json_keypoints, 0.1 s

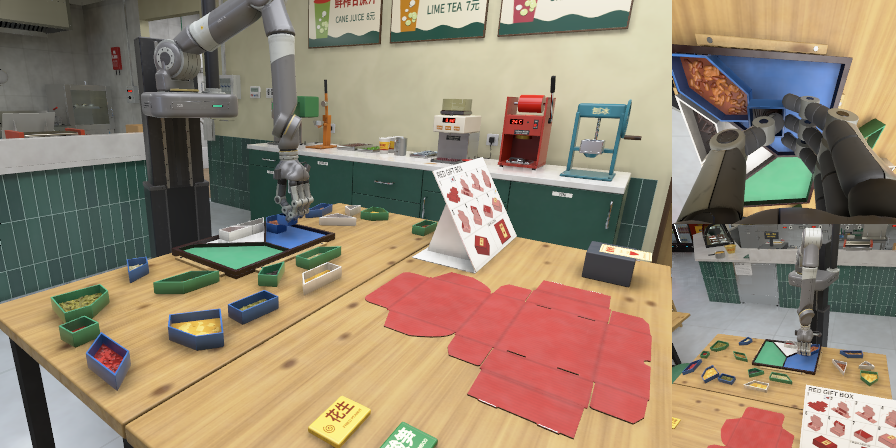R 447 227 87, 8 3 -100, 93 35 8, 0, tips 0 -12 175, 30 7 177, 0 9 178, -30 7 177. Base. Camera 1636 -419 448, -79 54 -28, 56 83 2
{"arm": {"points": [437.5, 223.4, 206.9, 437.3, 223.3, 86.4, 456.0, 230.2, 88.1], "thumb": [0.0, -11.6, 175.2], "index": [30.3, 6.5, 177.3], "middle": [0.0, 9.0, 178.5], "ring": [-30.3, 7.5, 177.0]}, "base": [0.0, 0.0, 0.000]}

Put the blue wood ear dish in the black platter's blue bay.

{"arm": {"points": [435.7, 222.6, 201.3, 436.1, 223.8, 80.8, 454.8, 230.5, 82.6], "thumb": [0.0, 3.7, 167.8], "index": [30.3, 0.0, 174.7], "middle": [0.0, -1.8, 174.3], "ring": [-30.3, 1.0, 174.4]}}
